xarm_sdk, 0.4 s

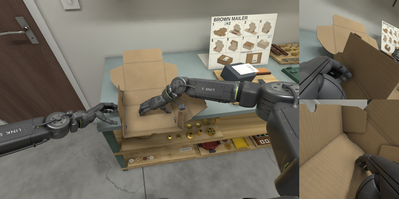R 503 -88 -2, 1 2 -100, 3 100 3, 81, tips 13 -31 89, 18 110 90, 4 111 91, -11 110 88, -26 106 69. L 468 82 76, -13 -86 -49, -99 15 0, 57, tips 12 -4 105, 18 -73 105, 3 -74 105, -10 -75 102, -23 -73 92. Base. Head -8 49. Camera 127 -10 544, 65 -9 -75, -13 -99 0
right.set_servo_cartesian([503.3, -88.5, -2.4, 178.6, 0.5, 178.1])
right.set_gripper_position(850)
right.move_thumb(12.8, -31.4, 88.6)
right.move_index(18.0, 109.9, 89.6)
right.move_middle(3.6, 110.5, 90.9)
right.move_ring(-11.0, 110.4, 88.3)
right.move_little(-25.9, 105.6, 69.2)
left.set_servo_cartesian([468.4, 82.2, 76.2, 179.6, -60.5, -98.3])
left.set_gripper_position(603)
left.move_thumb(12.2, -3.6, 104.8)
left.move_index(17.6, -72.5, 105.4)
left.move_middle(3.5, -74.3, 105.3)
left.move_ring(-10.3, -75.3, 102.0)
left.move_little(-23.4, -73.4, 91.7)
base.move(0.0, 0.0, 0.0)
head.move(-7.7, 48.7)

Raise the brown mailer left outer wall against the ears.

right.set_servo_cartesian([502.5, -89.4, -12.5, 179.7, -0.1, 178.2])
right.set_gripper_position(844)
right.move_thumb(12.9, -24.4, 93.5)
right.move_index(17.6, 109.6, 90.0)
right.move_middle(3.3, 103.7, 95.2)
right.move_little(-25.7, 105.7, 69.3)
left.set_servo_cartesian([484.9, 56.7, 68.0, 179.8, -45.1, -98.5])
left.set_gripper_position(519)
left.move_thumb(12.2, -7.6, 104.8)
left.move_index(17.4, -69.1, 105.4)
left.move_middle(3.5, -70.3, 105.3)
left.move_ring(-10.3, -70.6, 102.0)
left.move_little(-23.5, -71.7, 91.4)
